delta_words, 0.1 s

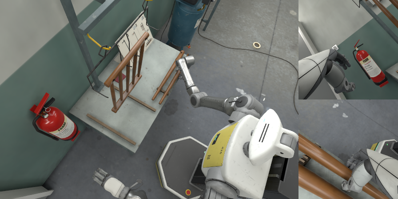R 391 1336 845, -51 81 29, 70 59 -41, 48, tips 13 19 134, 25 82 135, 6 83 135, -11 83 131. L -155 1029 1, -61 71 35, 61 71 -36, 52, tips 13 -17 134, 25 -85 135, 7 -85 135, -11 -85 131. Base. Camera 1373, 8 92 39, 100 -9 0

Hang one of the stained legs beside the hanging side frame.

R right 1 down 1 close 7t501505500i500496500m500495500r500495500 L right 0 open 1t500500500i500500500m500500499r500500500 B500500500
